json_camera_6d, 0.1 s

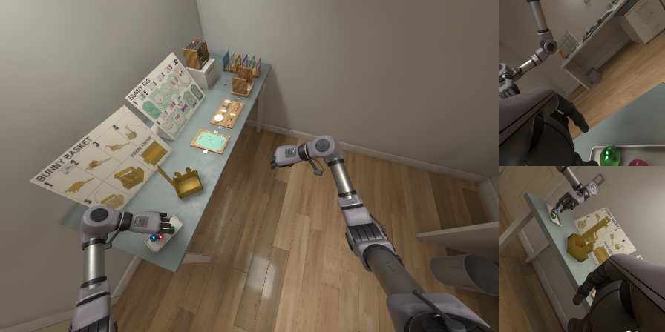R 121 -1 726, -19 26 95, -98 0 -20, 8, tips 15 30 124, 22 62 126, 5 44 74, -11 40 66, -27 38 60. L -339 252 677, 22 34 91, -97 1 23, 23, tips 15 -20 124, 23 -73 126, 5 -44 74, -11 -40 66, -27 -37 59. Base. Camera 785, 0 -49 -87
{"right": {"position": [0.121, -0.001, 0.726], "rotation": [0.049, 0.967, -0.251, -0.981, -0.001, -0.196], "gripper": 0.008, "thumb": [0.015, 0.030, 0.124], "index": [0.022, 0.062, 0.126], "middle": [0.005, 0.044, 0.074], "ring": [-0.011, 0.040, 0.066], "little": [-0.027, 0.038, 0.060]}, "left": {"position": [-0.339, 0.252, 0.677], "rotation": [-0.072, 0.939, -0.335, -0.972, 0.008, 0.233], "gripper": 0.023, "thumb": [0.015, -0.020, 0.124], "index": [0.023, -0.073, 0.126], "middle": [0.005, -0.044, 0.074], "ring": [-0.011, -0.040, 0.066], "little": [-0.027, -0.037, 0.059]}, "base": [0.000, 0.000, 0.000]}

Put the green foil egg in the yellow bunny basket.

{"right": {"position": [0.121, -0.001, 0.726], "rotation": [0.049, 0.967, -0.251, -0.981, -0.001, -0.196], "gripper": 0.008, "thumb": [0.015, 0.030, 0.124], "index": [0.022, 0.063, 0.126], "middle": [0.005, 0.044, 0.073], "ring": [-0.011, 0.040, 0.065], "little": [-0.027, 0.038, 0.059]}, "left": {"position": [-0.340, 0.257, 0.686], "rotation": [-0.078, 0.941, -0.329, -0.979, -0.010, 0.203], "gripper": 0.024, "thumb": [0.015, -0.019, 0.124], "index": [0.023, -0.073, 0.126], "middle": [0.005, -0.044, 0.075], "ring": [-0.012, -0.040, 0.065], "little": [-0.027, -0.038, 0.059]}, "base": [0.000, 0.000, 0.000]}
